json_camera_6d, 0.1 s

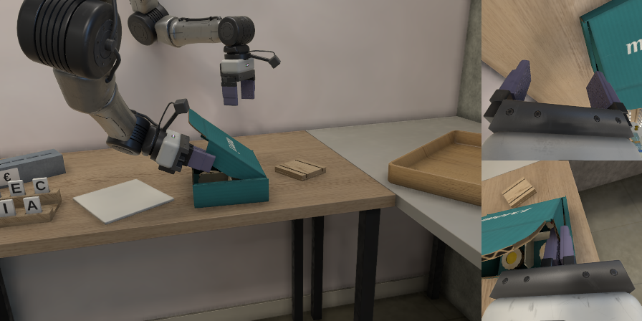R -72 3 884, 91 34 23, 11 34 -94, 2. L -3 -170 1116, 5 95 32, -46 30 -84, 90. Base. Camera 1181, -4 -95 -32
{"right": {"position": [-0.072, 0.003, 0.884], "rotation": [0.390, -0.880, -0.270, 0.109, 0.335, -0.936], "gripper": 0.002}, "left": {"position": [-0.003, -0.170, 1.116], "rotation": [0.887, 0.107, -0.450, -0.460, 0.301, -0.835], "gripper": 0.090}, "base": [0.000, 0.000, 0.000]}

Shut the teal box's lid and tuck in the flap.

{"right": {"position": [-0.072, 0.003, 0.884], "rotation": [0.388, -0.880, -0.273, 0.109, 0.338, -0.935], "gripper": 0.000}, "left": {"position": [-0.001, -0.159, 1.110], "rotation": [0.867, 0.147, -0.477, -0.499, 0.265, -0.825], "gripper": 0.090}, "base": [0.000, 0.000, 0.000]}
